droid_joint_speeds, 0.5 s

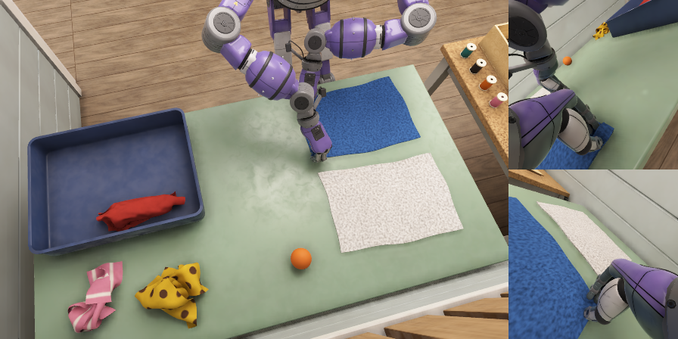R joints 111 48 -109 97 50 -38 52, 578 -169 17, 0 0 -100, 94 33 1, 14, tips 14 30 125, 21 59 126, 4 60 126, -13 58 122. L joints 103 -1 -107 105 33 -81 97, 389 -167 17, 0 0 -100, -93 36 -1, 13, tips 14 -32 124, 21 -60 126, 4 -59 125, -12 -57 122. Torso joints 405. Base. Camera 980 -497 1040, -36 10 -93, 25 97 1

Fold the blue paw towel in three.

[0.00, 0.02, 0.00, 0.03, -0.02, -0.01, 0.01, 1.00, 0.000, 0.005, 0.000, 0.000, -0.016, -0.002, 0.000, -0.016, -0.001, 0.000, -0.017, 0.000, 0.00, 0.00, 0.01, -0.04, 0.01, 0.02, -0.02, 1.00, 0.001, -0.014, 0.000, 0.000, 0.013, -0.001, 0.000, 0.013, 0.000, 0.000, 0.016, 0.000, 0.000, 0.000, 0.000, 0.000]
